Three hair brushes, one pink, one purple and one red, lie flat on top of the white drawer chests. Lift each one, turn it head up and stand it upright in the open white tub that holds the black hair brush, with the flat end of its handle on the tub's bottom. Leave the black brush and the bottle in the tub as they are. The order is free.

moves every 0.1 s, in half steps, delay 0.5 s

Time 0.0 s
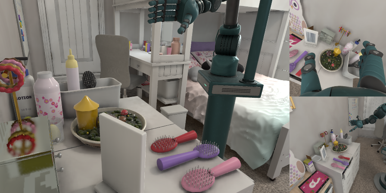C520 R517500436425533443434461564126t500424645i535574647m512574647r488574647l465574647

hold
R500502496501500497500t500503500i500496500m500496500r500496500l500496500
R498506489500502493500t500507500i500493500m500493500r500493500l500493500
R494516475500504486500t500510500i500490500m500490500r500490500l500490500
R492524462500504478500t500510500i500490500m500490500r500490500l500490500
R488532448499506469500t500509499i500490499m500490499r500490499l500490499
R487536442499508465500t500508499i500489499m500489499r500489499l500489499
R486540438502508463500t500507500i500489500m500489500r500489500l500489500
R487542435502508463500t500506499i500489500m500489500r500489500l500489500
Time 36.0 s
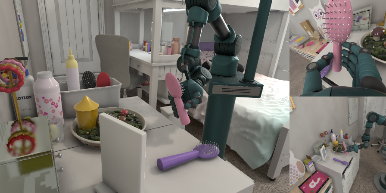C520 R531570407450518415420528553021t500479644i535519647m512517646r488518647l465518647

R486520530504524528500
R488532529506526525500
R493538519505522523500
R498544511506518520500
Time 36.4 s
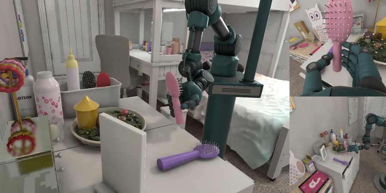C520 R529571411441513420422518560021t500479644i535519647m512517646r488518647l465518647

R502536503504512514500
R500524500503506508500
R500510500
R500504500
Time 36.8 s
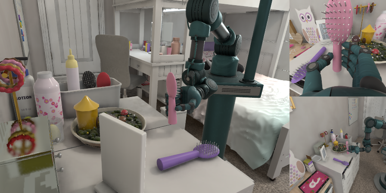C520 R526576417428504431431503572021t500479644i535519647m512517646r488518647l465518647

R500500500500502500500
hold
hold
hold
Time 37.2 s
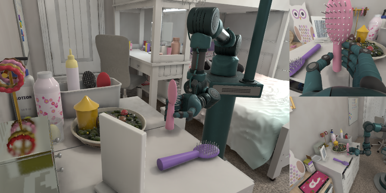C520 R526582417424500435435496576021t500479644i535519647m512517646r488518647l465518647

R500502500
R501506502498498501500
R501510502
R503512501
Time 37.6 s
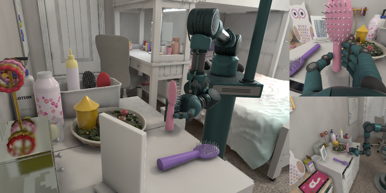C520 R526582417424500436436496576021t500479644i535519647m512517646r488518647l465518647

R502510499
R500506500t500514495i500494498m500495498r500494498l500493498
Rt500505498i500498499m500498499r500498499l500497499
Rt500499500i500501500m500501500r500501500l500501500
R500502500
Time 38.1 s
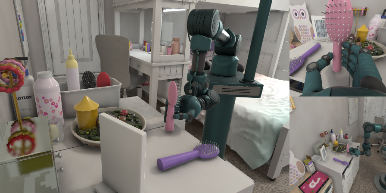C520 R526583417424499435435497576021t500479644i535519647m512517646r488518647l465518647

Rt500499500i500501500m500501500r500501500l500501500
R500500500i500501500m500501500r500501500l500501500
Rt500497500i500504500m500503500r500503500l500503500
Rt500493500i500508500m500507500r500507500l500507500
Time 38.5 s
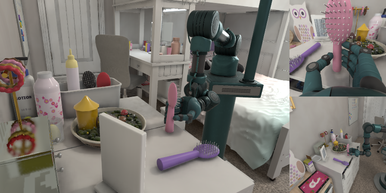C520 R526584417424499435435497576022t500478644i535519647m512518646r488519647l465519647

Rt500491500i500509500m500509500r500509500l500509499
Rt500493500i500506500l500507499
Rt500496500
Rm500502500
hold
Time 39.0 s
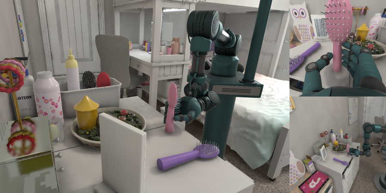C520 R526584417424500435435496576027t500476644i535522647m512520646r488521647l465521647

hold
hold
hold
hold
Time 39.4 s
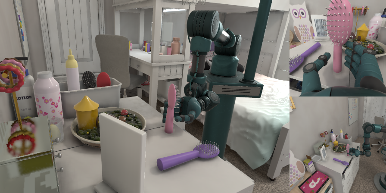C520 R526584417424500435435496576041t500469645i535529647m512528646r488529647l465529646

R505498504502500499500
R510496508503500498500
R520492516505498497500
R527486523508498495500
R530478528512494492500
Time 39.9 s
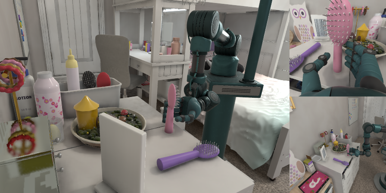C520 R526584417424500435435496576042t500469645i535529647m512528646r488529647l465529646

R529470527514490489500
R524462523516484485500
R519454519517478482500
R510454512514476484500
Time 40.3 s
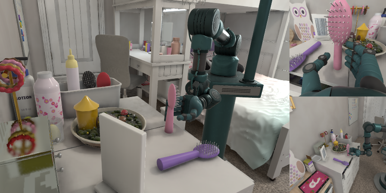C520 R530583420425504434434495575042t500469645i535529647m512528646r488529647l465529646

R506458506512474485500
R502470506513478487500
R500480507511484488500
R497480507507486493500
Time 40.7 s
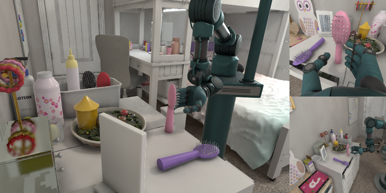C520 R535576425433518428426494567042t500469645i535529647m512529646r488529647l465529646

R497474499504484495500
R494474499502484496500
R495472496504482495500
R495462496511474495500
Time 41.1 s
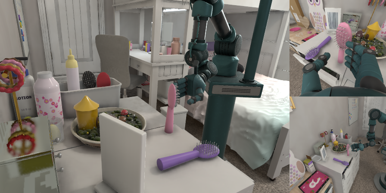C520 R536570426446530421417497556042t500469645i535529647m512529646r488529647l465529646

R494456502516468495500
R493452504517466496500
R492454503517466496500
R494456502521466499500
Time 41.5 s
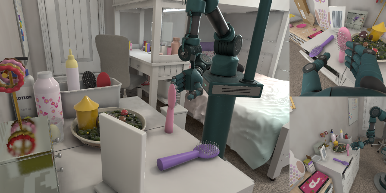C520 R536565426456534417411498546042t500469645i535529647m512529646r488529647l465529646

R491458501522466500500t500501500i500499500m500499500r500499500l500499500
R489462498523466502500
R484470494524468504500
R476476489525468505500l500499500
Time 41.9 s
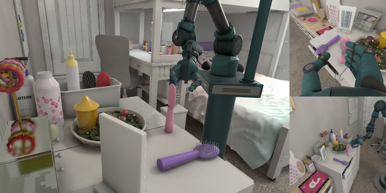C520 R535556426476544413403496525042t500469645i535529647m512529646r488529647l465529646

R471482485525470505500
R467488481525470505500
R468490480525472505500
R469492482523476507500
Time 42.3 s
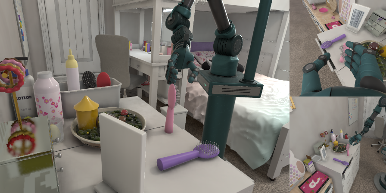C520 R533548425495557418400493501041t500469645i535528647m512528646r488528647l465529646

R476492485520480506500
R482494487515486505500
R490496492509492504500
hold
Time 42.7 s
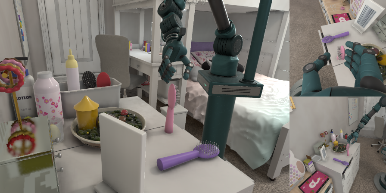C520 R527546422508570429403490479040t500469645i535528647m512528646r488528647l465528646

hold
hold
R501508497500504500500
R501516494502506499500
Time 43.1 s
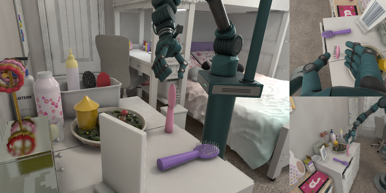C520 R523545420513578438406490468040t500469645i535528647m512528646r488528647l465528646

R502530489502508499500
R503538486500508500500t500502500i500498500m500499500r500497500l500499500
R503542486500506500500t500505500i500494500m500495500r500494500l500495500
R501540487500504500500t500505500
R501532490t500505500i500494500m500495500r500495500l500495500
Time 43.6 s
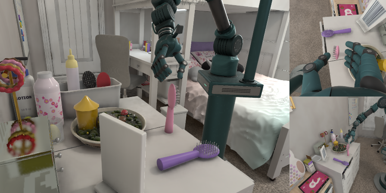C520 R523546419512578439405490469040t500469645i535528647m512528646r488528647l465528646

R500520493t500502499i500499499m500500501r500499499l500501500
R501508497t500506499i500498499m500498500r500497499l500499500
Rt500502500i500499500m500499500r500499500
Rt500502499i500499500r500499500l500499500
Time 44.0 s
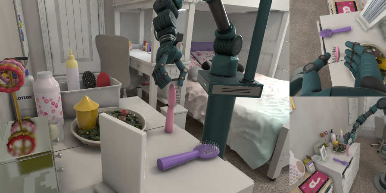C520 R524553417509578439404491474036t500471645i535525647m512526646r488525647l465526646

Rt500507498i500497499m500496499r500497499l500497499
Rt500502500i500498500m500497500r500497500l500498500
Rt500503501i500496500m500495500r500496500l500496500
Rt500502501i500497501m500496500r500497501
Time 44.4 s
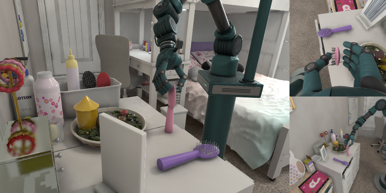C520 R524557416509578439404491474029t500475644i535522646m512523647r488521646l465524646

Rt500503501i500496500m500495500r500496500l500496500
Rt500504500i500496500m500495500r500495500l500496500
Rt500504500i500495500m500495500r500495500l500496500
Rt500505500i500496500m500495500r500495500l500496500
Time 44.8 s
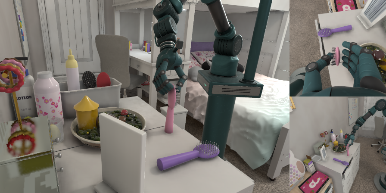C520 R524557416509579439404491474022t500479644i535519646m512519646r488519646l465521646

Ri500495500l500496500
Rt500504500l500496500
Rt500499500m500499500r500499500l500496500
Rt500503499i500499500m500498499r500498499l500501500
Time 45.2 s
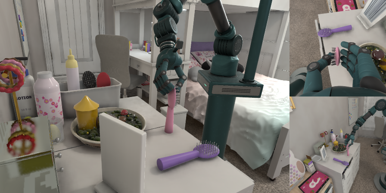C520 R524557416509578439404491474014t500482644i535515646m512514647r488514647l465517646

Rt500508496i500498499m500496498r500496498l500499499
Rt500514494i500496498m500494498r500494498l500497499
Rt500515494m500494498r500493498
Ri500497499l500497499
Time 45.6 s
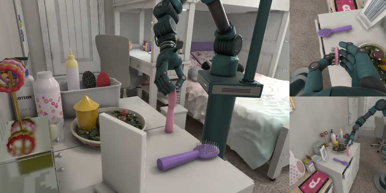C520 R524557416509578439404491474009t500484645i535510646m512512647r488512647l465512646

Ri500498499m500492497r500491497l500498499
Rm500491497r500490496l500497499
Rr500489496
Ri500499500l500498499
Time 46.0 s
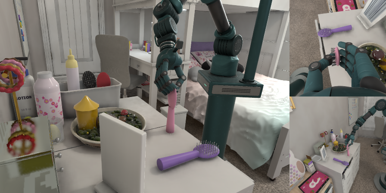C520 R524557416509578439404491474007t500487643i535507645m512511647r488512647l465510645

R500498500
R500490500
R497476502500504500500
R493458507500510500500
R485440514500518500500
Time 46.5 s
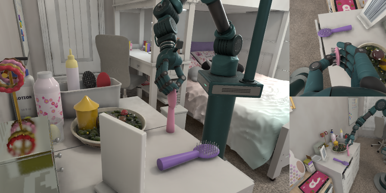C520 R524557416509578439404491474006t500487643i535505644m512511647r488512647l465509645

R476426522500526500500
R470418527501534502500
R466416529501540502500
R466416531501542502500
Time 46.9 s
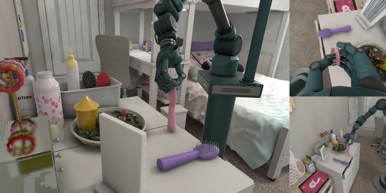C520 R523552416507578438403491477006t500487643i535505644m512512647r488512647l465509645

R466416531501540502500
R464416530501540502500
R464418530501540502500
R458426534501540502500
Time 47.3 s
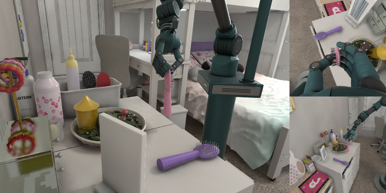C520 R517537421493579439400490499006t500487643i535505644m512512647r488512647l465509645

R450442541501538502500
R440460550501536502500
R431480559501534502500
R422492564501532502500m500490496l500500501
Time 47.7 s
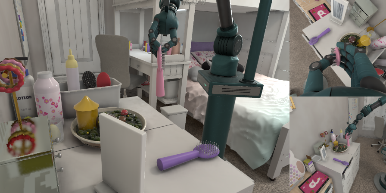C520 R510520428476579443404490526006t500487643i535505644m512512647r488512647l465509645

R419498566501530502500
R418500569501530502500
R420500568501530502500
R417500567500530500500t500511495l500498498
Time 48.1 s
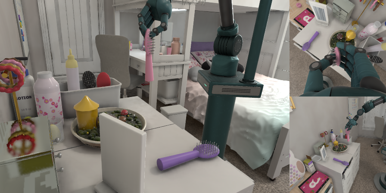C520 R498511438462579451414489549006t500487643i535505644m512512647r488512647l465509645

R417500567500530500500
R419500566501530502500
R417502567501532502500
R420502565501530502500
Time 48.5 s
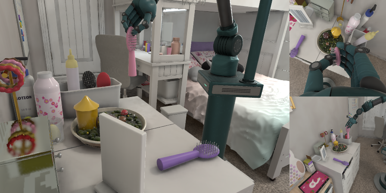C520 R481511451452579461426488566006t500487643i535505644m512511647r488512647l465509646

R426500559501526502500r500489495l500499500
R440498550501522502500
R458500534501516502500
R477498520501510502500
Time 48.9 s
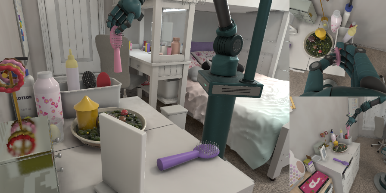C520 R464511465445579472442488580006t500487643i535505644m512511647r488512647l465509645

R491500508
hold
hold
hold
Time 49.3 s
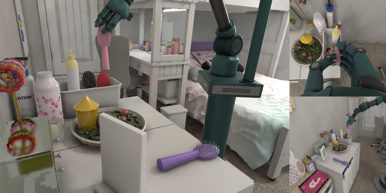C520 R452511476441578481455487588006t500487643i535505644m512511647r488512647l465509645

R501508497501500502500
R501518497
R501538497504500502500
R499554498504500502500
R501570497m500489495l500500501
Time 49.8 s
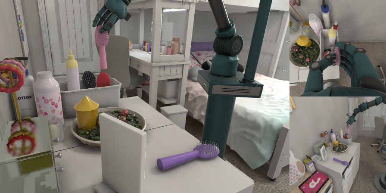C520 R451511477440578482456487589006t500487643i535505644m512511647r488512647l465509645

R500578500
R500582500
R500582500
R500582500t500511496m500490496l500498499
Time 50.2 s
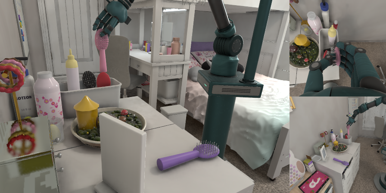C520 R451518476439578484456485589006t500487643i535505644m512511647r488512647l465509645

R500580500
R500576500
R500568500
R502552499
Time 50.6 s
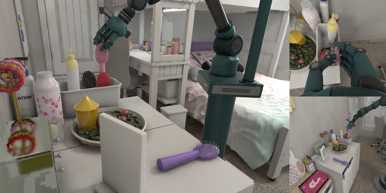C520 R451534476439578484457484589006t500487643i535505644m512511647r488512647l465509646

R502536499
R500522500
R500516500t500510496m500491496l500500499
R500512500
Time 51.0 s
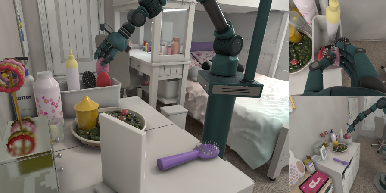C520 R451549476439578484457484589006t500487644i535505644m512511647r488511647l465508645

R500508500t500508497m500493497r500492497
Rt500503499m500498499r500497499l500500501
Rt500499500m500501500r500501500l500500501
Ri500501500l500500501
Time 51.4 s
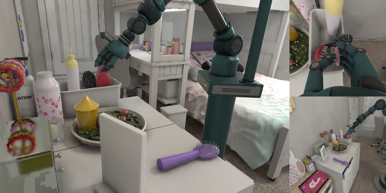C520 R451555476439578484457484589006t500487644i535505644m512511647r488511647l465508645

Rt500499500i500502500r500501500l500501500
Rt500499500m500501500l500502500
Rt500496500i500504500m500503500r500503500l500504500
Rt500492500i500510501m500508499r500507499l500507500
Rt500492500i500511502m500506500l500507501
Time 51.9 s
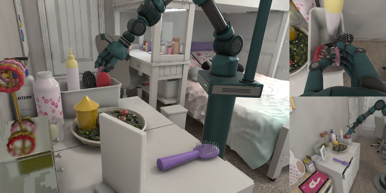C520 R451556476439578484457484589009t500486644i535505644m512513647r488513647l465509646

Rt500495500i500509502r500504500l500506501
Ri500506501l500504501
Ri500503501
hold
Rl500501500
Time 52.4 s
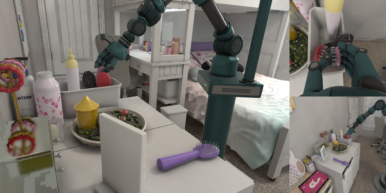C520 R451556476439578484457484589017t500482644i535511645m512517646r488517647l465514646

hold
hold
R502494499
R503484501
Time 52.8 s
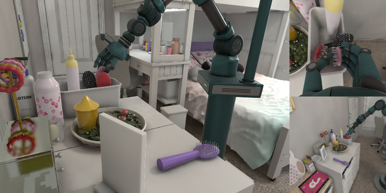C520 R451556476439578484457484589023t500478644i535519647m512519647r488520647l465519647

R506470501
R510458501t500498500i500502500m500502500r500501500l500502500
R516454495503494501500t500495500i500506500m500505500r500505500l500505500
R522458486507488503500t500491500i500509500m500509500r500508500l500509500
R527470471510480505500t500490500i500510500m500510500r500510500l500510500
R532482458513474506500m500507500
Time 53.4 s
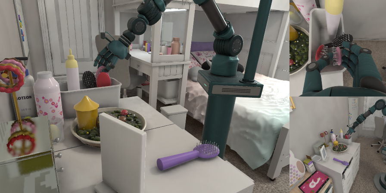C520 R451553476439578484457484589023t500478644i535519647m512519647r488520647l465519647

R537492450516468506500
R540496448517466508500
R541498445517464508500
R541498445515464509500
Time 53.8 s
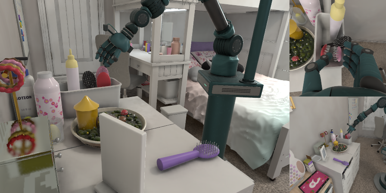C520 R455545473439577482450480584036t500472644i535527647m512527647r488526647l465527647

R539498446515464509500
R541498445517464508500
R539496446517464508500
R539496446517466508500
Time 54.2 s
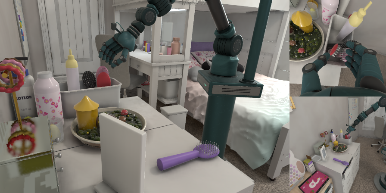C520 R463543463439576477434468568045t500468644i535531647m512530647r488531647l465531647

R539496446517466508500
R541498445517464508500
R541496445517464508500
R539498446517464508500
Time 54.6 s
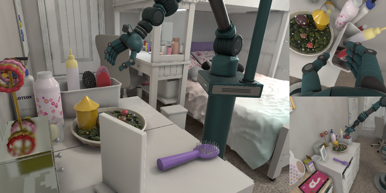C520 R471543452441576471422457545045t500467644i535531647m512530647r488531647l465531647

R538498445517464508500
R539500446517464508500
R539506446516464506500
R538512447517464508500
